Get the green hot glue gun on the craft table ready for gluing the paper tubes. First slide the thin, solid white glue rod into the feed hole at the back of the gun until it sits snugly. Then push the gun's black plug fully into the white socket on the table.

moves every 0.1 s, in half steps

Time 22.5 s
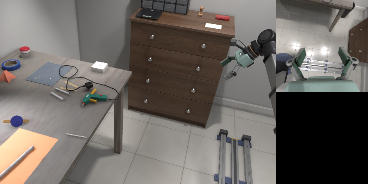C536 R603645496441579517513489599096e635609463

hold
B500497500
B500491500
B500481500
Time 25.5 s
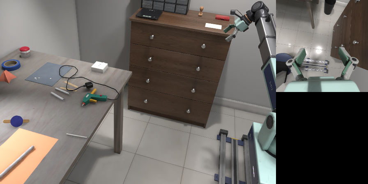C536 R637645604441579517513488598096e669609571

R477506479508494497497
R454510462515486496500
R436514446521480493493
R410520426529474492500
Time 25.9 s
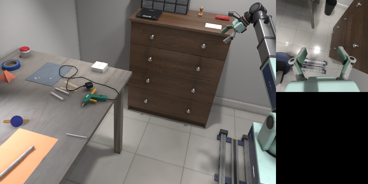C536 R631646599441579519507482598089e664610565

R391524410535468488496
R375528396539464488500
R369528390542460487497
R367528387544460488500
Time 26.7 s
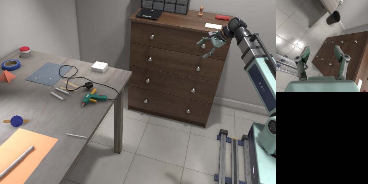C536 R592654567442576528465445576073e632620528

R363530385539448484496
R363528385538446486500
R363528385538446486497
R364528383538444486500
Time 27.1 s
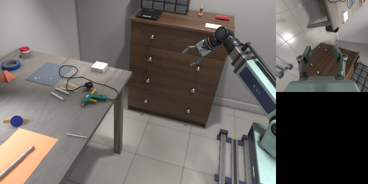C536 R571659549440575528442435550066e616625512

R366530384539444484496
R366530384538444483500
R365530386538444483496
R363530385538442483500
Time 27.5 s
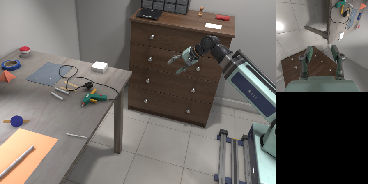C536 R550664531439575526426435516057e600629498

R363530385535442484496
R363530385533440483500
R363530385533440483497
R364530383534440481500
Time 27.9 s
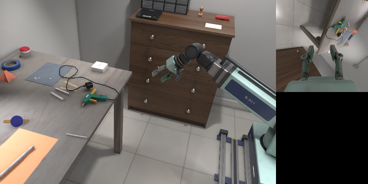C536 R531668515439576522421441484051e582632487

R364530383534440481496
R364528383534442481500
R366530384531442482496
R365530386529442481500
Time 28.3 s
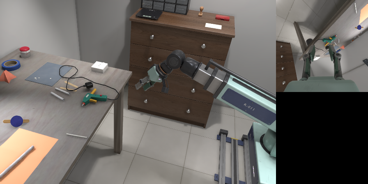C536 R507673495441579517427458446042e563634475

R365530386528442480496
R363530385526444479500
R364530383525444477496
R366530384523446476500
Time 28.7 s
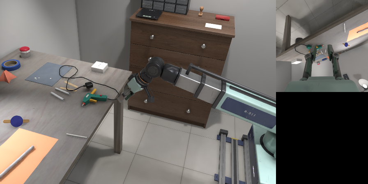C536 R486678477446583512444475421034e541636464

R366532384523446476497
R368536388522446478500
R371540396521448479500
R386554414518456482500
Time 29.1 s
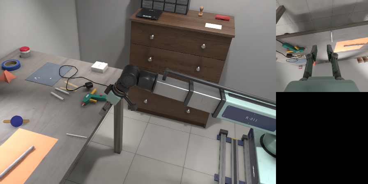C536 R466683460454588508467492406031e516637451

R404564437515466487500
R424576460509478491500
R440580477504488496497
R457570492501496498497
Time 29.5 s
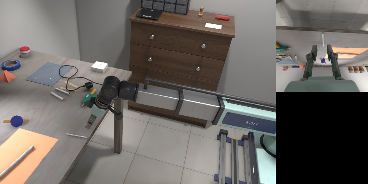C536 R452694451459591508482500402029e500645445

R472556497
R487534500
hold
hold
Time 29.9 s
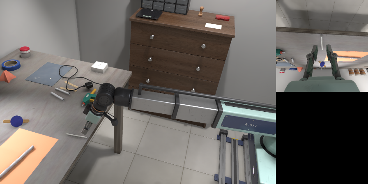C536 R449701451459591508482500402028e497651445

hold
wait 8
R495510502
R487522503
R479540505
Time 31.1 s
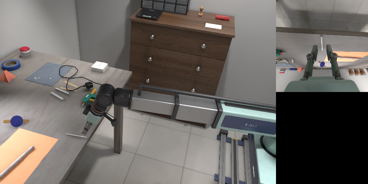C536 R448702451459591508482500402028e496652445

R474550507
R477552506
R485546504
R493534501
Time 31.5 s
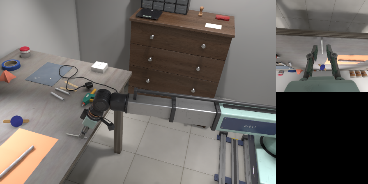C536 R444710452459591508482500402028e493659446

R497522501
hold
R500506500
R500502500
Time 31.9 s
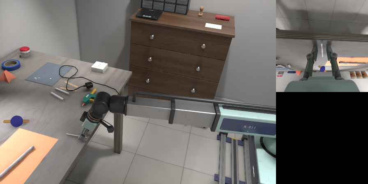C536 R444712452458591508482500402028e493661446

R500502500502500501472
hold
hold
R499502502500500500500
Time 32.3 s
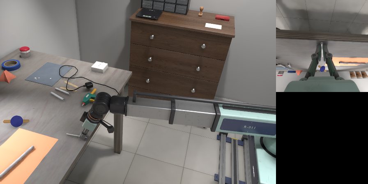C536 R444712452458590508482500402006e493661445

hold
hold
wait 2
R500488500
R500470500
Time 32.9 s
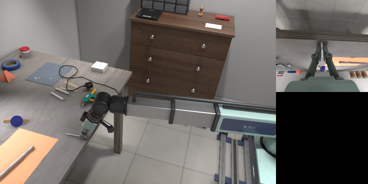C536 R444712452458591508482500402006e493661446

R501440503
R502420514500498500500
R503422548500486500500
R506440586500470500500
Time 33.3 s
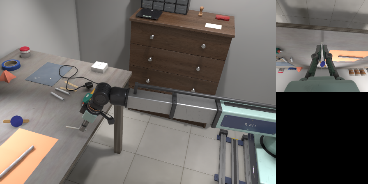C536 R444701456458591507485501401006e493652447

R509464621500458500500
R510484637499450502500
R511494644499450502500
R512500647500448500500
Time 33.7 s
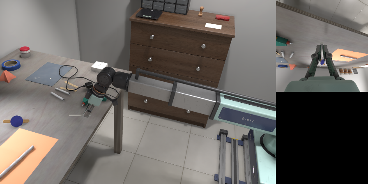C536 R446698476457590495511500401006e494648470

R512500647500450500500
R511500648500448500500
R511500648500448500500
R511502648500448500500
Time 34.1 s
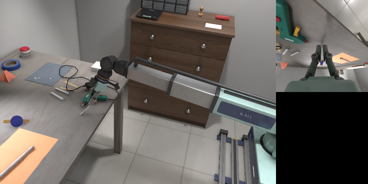C536 R447698496460590485534500406006e493648496

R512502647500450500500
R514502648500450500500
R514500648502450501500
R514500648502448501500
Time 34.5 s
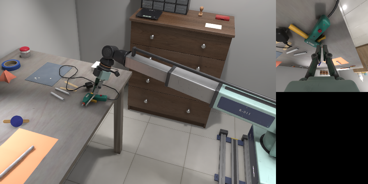C536 R450698522466590474561500421006e491648522

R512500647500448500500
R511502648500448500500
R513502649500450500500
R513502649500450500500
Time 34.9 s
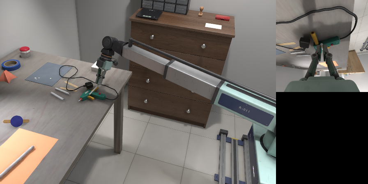C536 R451698545475590466580500441006e487648547

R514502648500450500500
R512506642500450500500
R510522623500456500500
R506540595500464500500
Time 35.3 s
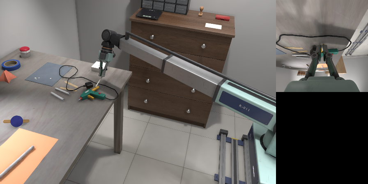C536 R453699564483590460592500461006e482649571

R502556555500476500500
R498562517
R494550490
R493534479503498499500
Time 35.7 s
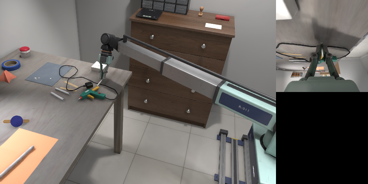C536 R453708570487590459596500471006e480657578

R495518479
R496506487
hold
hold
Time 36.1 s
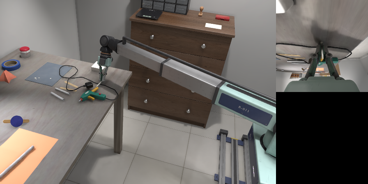C536 R452710568488591459596500471006e479659575

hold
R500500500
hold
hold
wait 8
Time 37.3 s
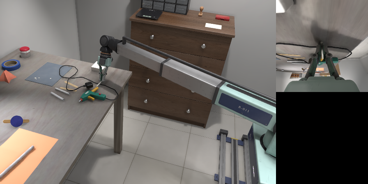C536 R452710568488591459596500471006e479659575

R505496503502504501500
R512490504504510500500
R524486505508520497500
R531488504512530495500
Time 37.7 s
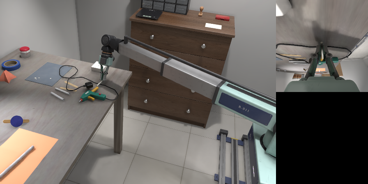C536 R454708569486592462594500465006e481657575

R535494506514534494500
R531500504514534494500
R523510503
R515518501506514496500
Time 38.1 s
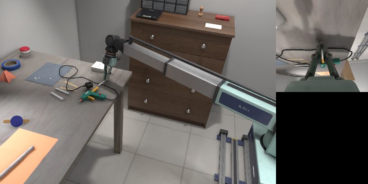C536 R459708569483594471587500450006e488655570

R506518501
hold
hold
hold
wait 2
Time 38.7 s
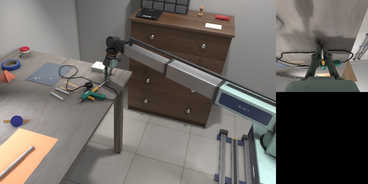C536 R459710569483595472586500449006e488657569

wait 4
R498500495500498500500
R495500488
R491500482
R491500482499498502500
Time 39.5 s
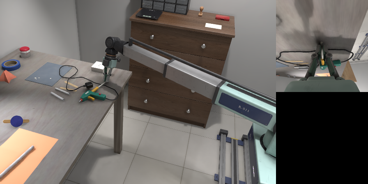C536 R459710568484595472586500450006e488657568

R489500481
R489500481
R489500481
R489500481
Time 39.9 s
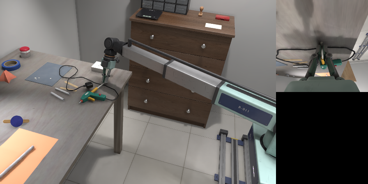C536 R457710565483594472587501450006e486657566

hold
hold
hold
hold
R500500504500498500500
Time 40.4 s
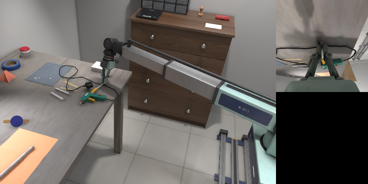C536 R456710563483594472587501450006e486657564

R499500511500494500500
R497500514498490499500
R493500514498486499500
R493500505
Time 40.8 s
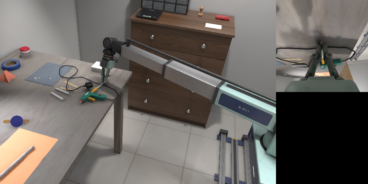C536 R456710565485594470589500455006e484657567

R494500499
R496500496
hold
hold
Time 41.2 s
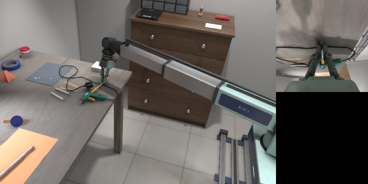C536 R455710565485594470590500456006e483657567

hold
R498500495
R495502488
R493502483
R490500479
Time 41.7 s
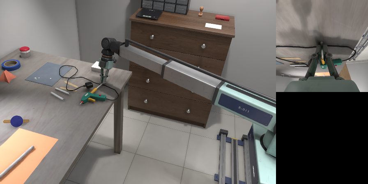C536 R454710563485594470590500456006e483657566

R488500479
R490500479
R492500485
hold
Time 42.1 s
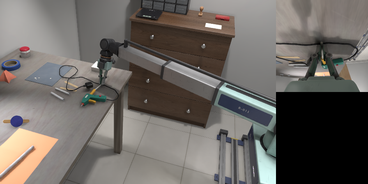C536 R453710560485594470590500456006e481657563

hold
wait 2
R497500501501494498500
R495500502501490498500
R491500504500484500500
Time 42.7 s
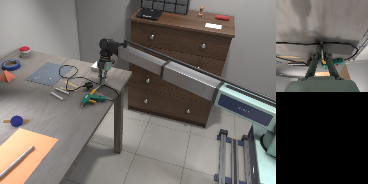C536 R452710560486594470591500458006e480657563

R488500505500480500500
R488500505500480500500
R489500504500484500500
R495500502500490500500
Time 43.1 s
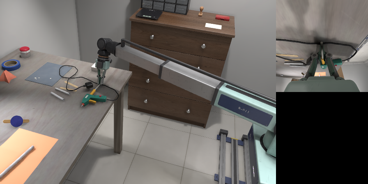C536 R451710561490594468595500468006e477657564

hold
hold
hold
R499500502500500500522
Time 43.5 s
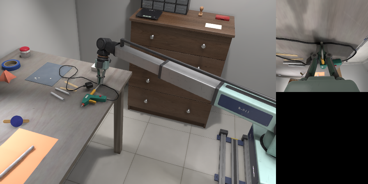C536 R450710561490594468595500470006e476657564

hold
hold
R500500500
R501498498
R499488497505500498500
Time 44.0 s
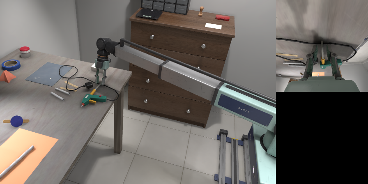C536 R450710561490594468595500470028e476657565

R497472492511500496500
R495446484521500495500
R491428473529500490500
R487432462545500487500
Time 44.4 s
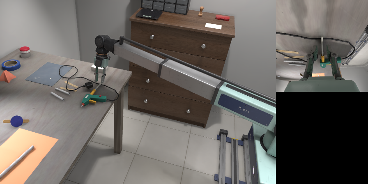C536 R450704559493597476595500469028e474650559

R484450452559500480500
R483478445569500478500
R479496438574500477500
R478506436574500477500
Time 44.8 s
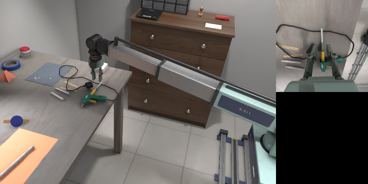C536 R447698551503600509595500469028e467644535

R478512433577500476500
R476514432577500476500
R476514432575500475500
R479522443567500478500
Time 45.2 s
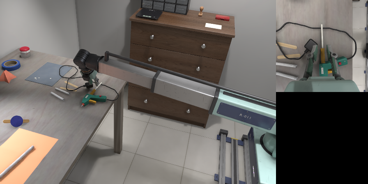C536 R444700541515587547595500469028e458652506

R485530454555500483500
R492544476537500489500
R499552493
R502552505508500497500
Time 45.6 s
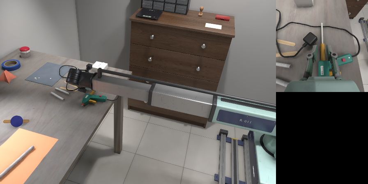C536 R442705536521572566595500469028e453665491

R504544511503500499472
hold
hold
R502506501
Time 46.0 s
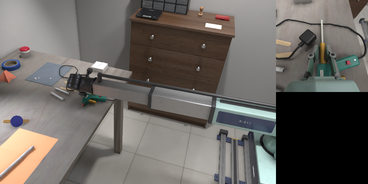C536 R442711537522570567595500469016e454670491

R500502500
hold
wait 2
R502496501492500503500
R505490503482498505500
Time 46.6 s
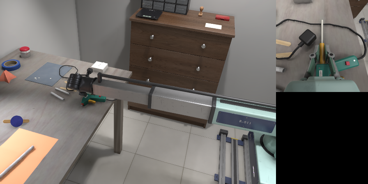C536 R442712537522571567595500469015e454670492

R508476506466498510500
R512462508453496514500
R512454513444498519500
R512448517439498519500
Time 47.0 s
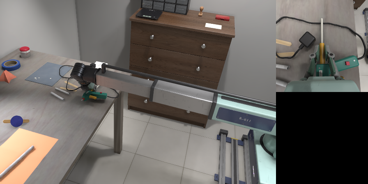C536 R444707538516584551596500471015e458660501

R509448522439500519500
R508448529442500518500
R508450533442500518500
R511452537445500517500
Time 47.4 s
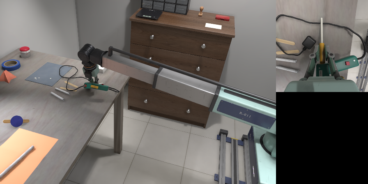C536 R445700542507597522596500471015e464646519

R512454539445500517500
R513458542445500517500
R513462545445500517500
R514466547445500517500
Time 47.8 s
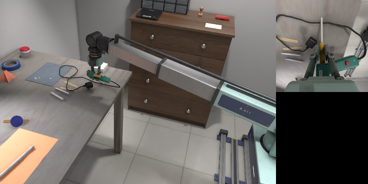C536 R447694547499600496596500471015e470639540

R515470550445500517500
R516474553445500517500
R517480555444500519500
R517484555444500519500
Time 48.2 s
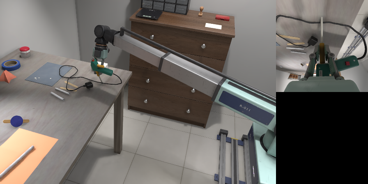C536 R449689555490594467596500471015e476639562

R519490556445500517500
R518494554447500516500
R515498546455500513500
R511500537465500512500
